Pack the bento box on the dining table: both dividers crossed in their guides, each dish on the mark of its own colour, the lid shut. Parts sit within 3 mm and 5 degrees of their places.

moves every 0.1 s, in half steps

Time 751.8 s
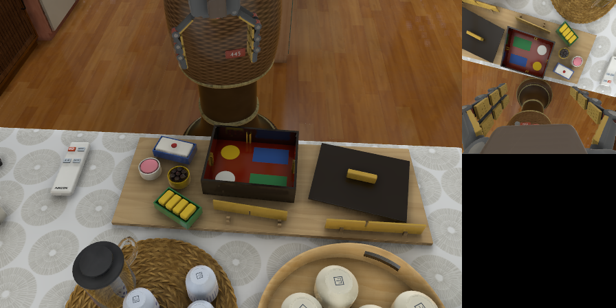C549 R489625423500600501402500481132e489481496

R499498502500500500460
R509494493500496500460
R526490482500488500460
R551492462500478500500
R573504447500468500500
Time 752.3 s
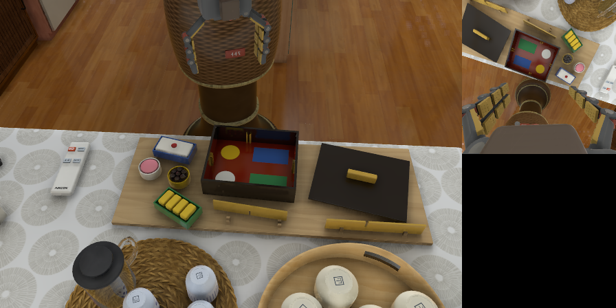C549 R495624418499600501404499471125e491481494

R587516433500462500460
R590524430499458497460
R590526430499458497460
R588528434499460497460
R588530434498460499460
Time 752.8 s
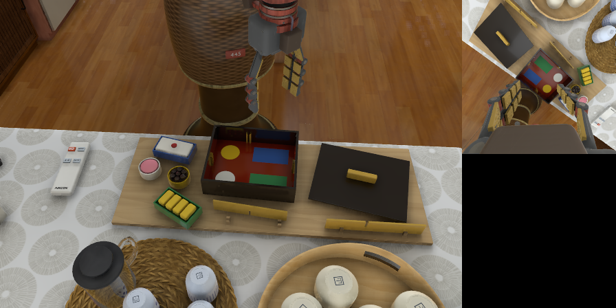C549 R518631400499600502420500440080e501491478

R588534434499460497460
R587536431497460497460
R585540432499460497460
R584542434498460499463
R584544434499460497500
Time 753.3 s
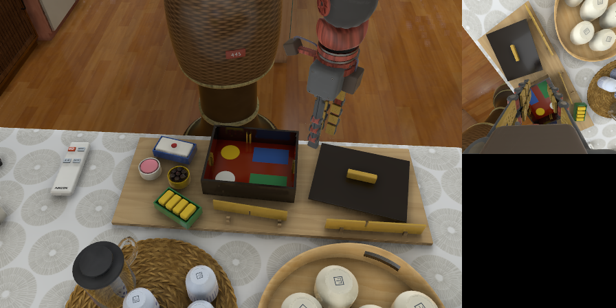C549 R540641383498600502446501416035e514506463

R581548435497462497500
R579550437497462497500
R578554438496464499500
R577558440498464499500
R571566444499468497500
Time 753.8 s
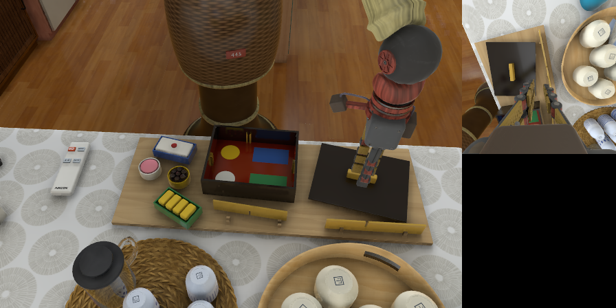C549 R561656367498600502475501403020e526527450

R563574450499470497500
R546574460497476497500
R531566476496484499500
R513550488496492499500
R503532497
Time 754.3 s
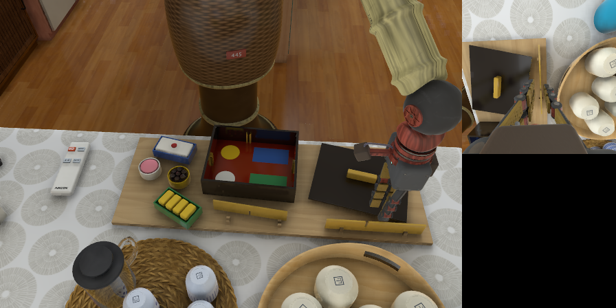C549 R571673359499600501490501400020e533549443

R496516499
R496504500
hold
hold
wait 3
R497494503
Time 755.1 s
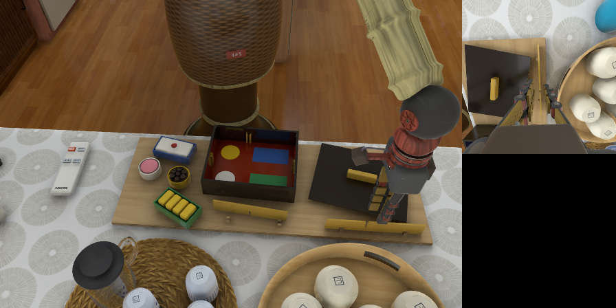C549 R571674359499600500490500400020e533551442

R496492505
hold
hold
hold
R494518500
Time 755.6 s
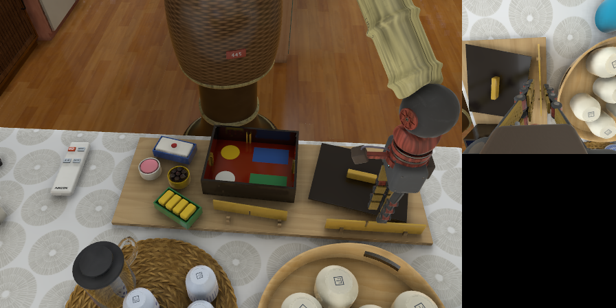C549 R570674359499600500490500400020e533550442

R492540499
R491552501
R496542499501500498480
R497526501
R497514503498500499500
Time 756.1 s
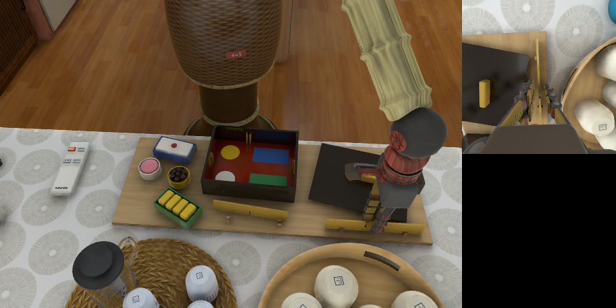C549 R570685359500600501490501400020e533559440

hold
hold
R499496502
hold
hold
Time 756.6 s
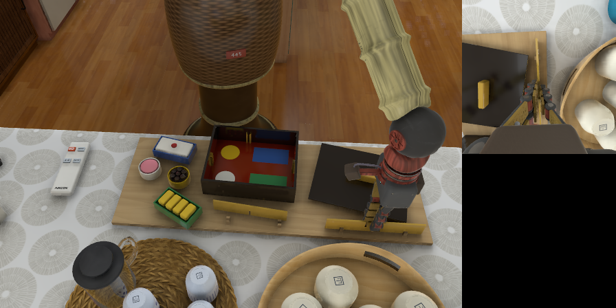C549 R570685359500600500490500400003e533559440

hold
hold
R497474503
R493446506
R479416515
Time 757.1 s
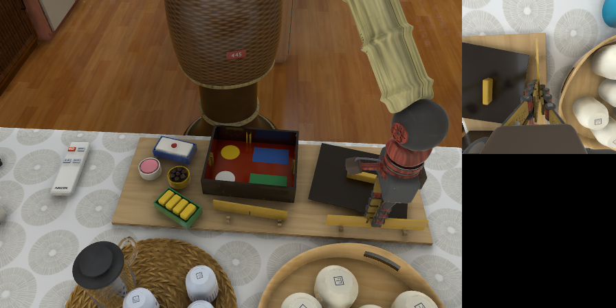C549 R569679359500600500490500400002e533555441

R458408531501502498500
R434418547
R417436558
R408454565503502499500
R405464566
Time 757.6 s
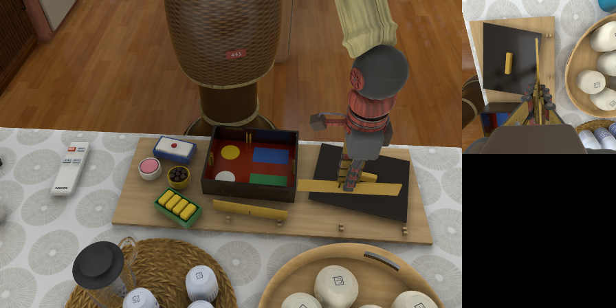C549 R551663372502600500489500401002e523529449

R403474567501502498500
R402480569501502498500
R401486571
R401490571503502499500
R402498569
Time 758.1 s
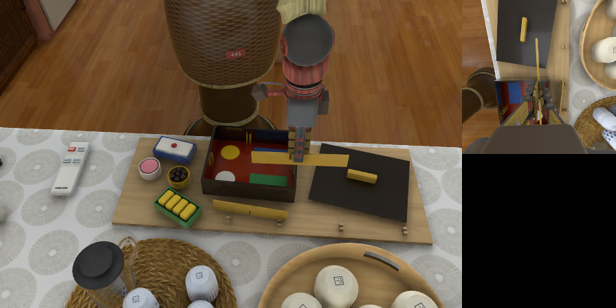C549 R527659389504600500487500401002e510513458

R403502567501502498500
R405508566
R413514562501502498500
R430520552
R449526538
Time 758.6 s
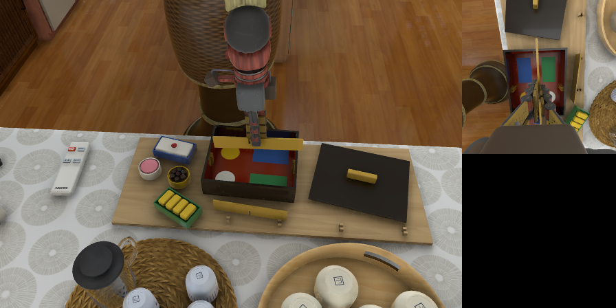C549 R507663403506600500486501401002e497507463

R470524521
R488520508
R497510501
hold
hold
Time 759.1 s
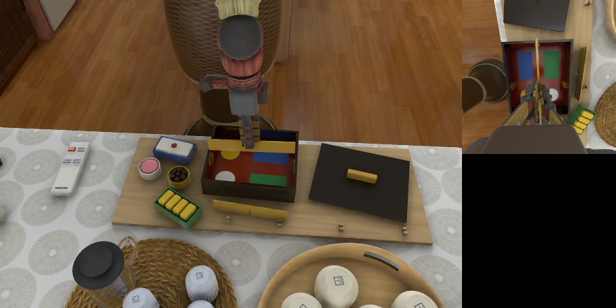C549 R504667405505600500486501401002e496510461

hold
hold
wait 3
R501498503
hold
hold
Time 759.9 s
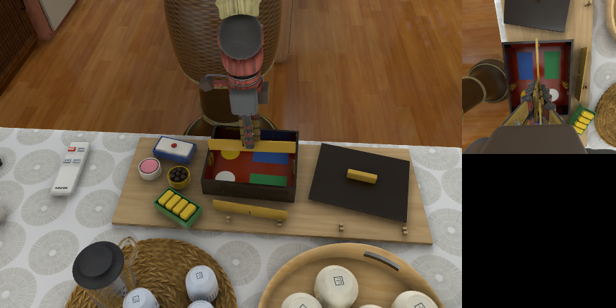C549 R504668405505600500486501401002e496510461

hold
R502498501500502500500
R504502501503502499500
R504506501
R504508501
R499508502
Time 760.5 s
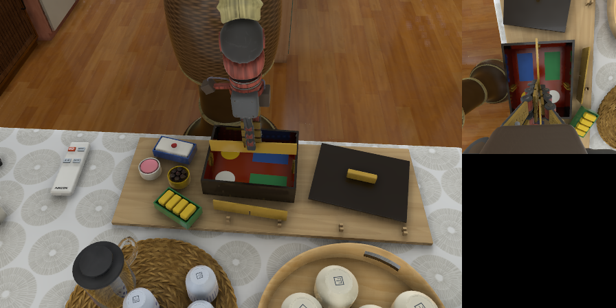C549 R505669405506600502485502401002e496511460

R497506503
R495506502
R495506502
R497508503499502502500
R499506502
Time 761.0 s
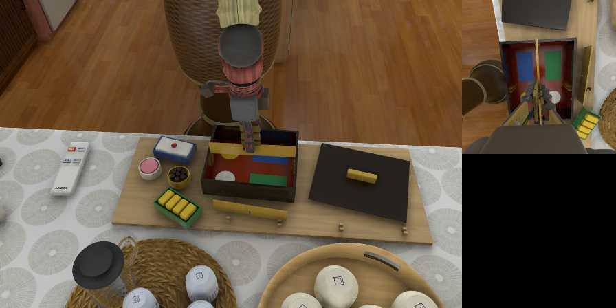C549 R505672405505600501485502401002e496513459

R500506500500500504500
R500504500
R502504501500500504500
R502502501500500504500
R501504503500500504500
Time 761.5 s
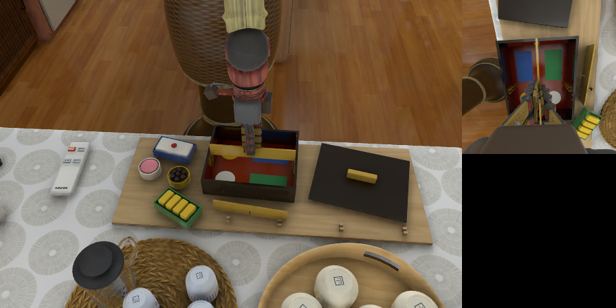C549 R505673405502600502484502401002e498514458

R501506503
R501508503499500502500
R499510502
R499510502
R499510502
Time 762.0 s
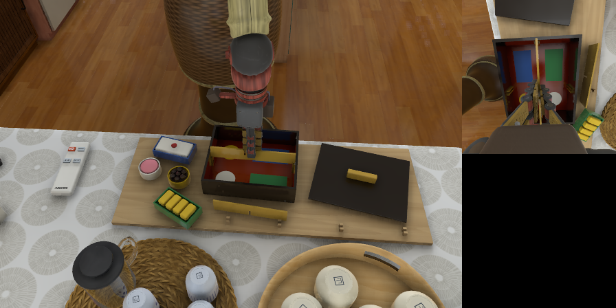C549 R505676405500600502485502401002e499516457

R499508502
R499508502
R499508502
R499510502
R499510502
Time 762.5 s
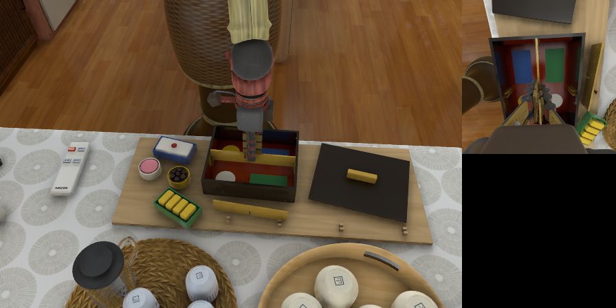C549 R506679405500600502485502401002e499518455

R499510502
R497508501
R497508501
R499508502
R499510502
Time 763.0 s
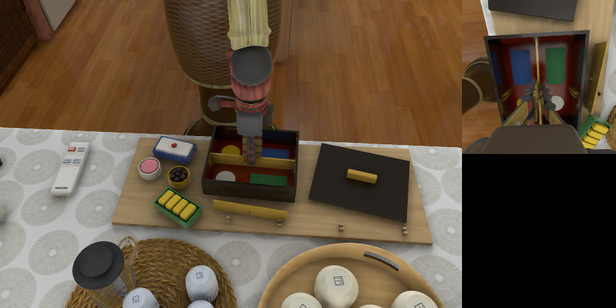C549 R505682405500600502485502401002e499521454

R499508502
R499506502
R499496502
hold
hold
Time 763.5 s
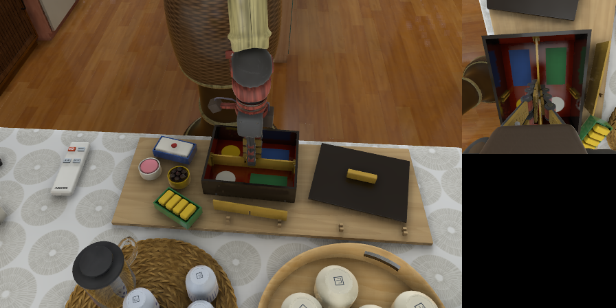C549 R506683405500600502485502401002e499521453

hold
hold
hold
R497498501500500500510
R497498501500500500507
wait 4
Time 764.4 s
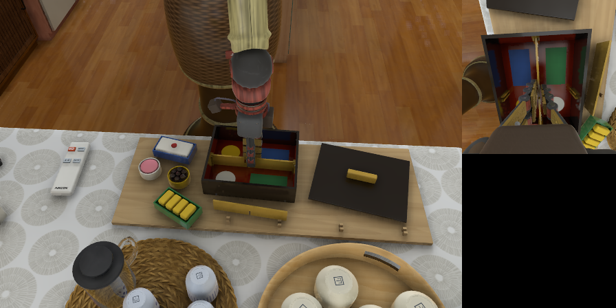C549 R505683405500600502485502401012e499522453

R499496502
hold
hold
hold
R499476502
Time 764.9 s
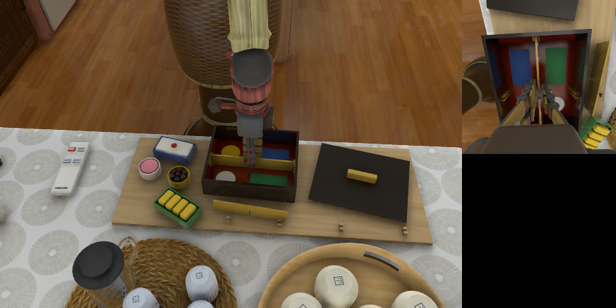C549 R505683405500600502485502401013e499521453

R498454499
R493430484
R486422469500502500507
R480426443500504500500
R474440423500506500500
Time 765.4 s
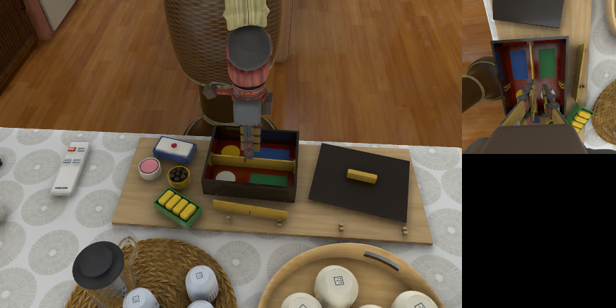C549 R504668399500600501483501401013e497513458

R471462409500506500500
R469480404498504499500
R470506413497504501500
R474526425497504501500
R485540451
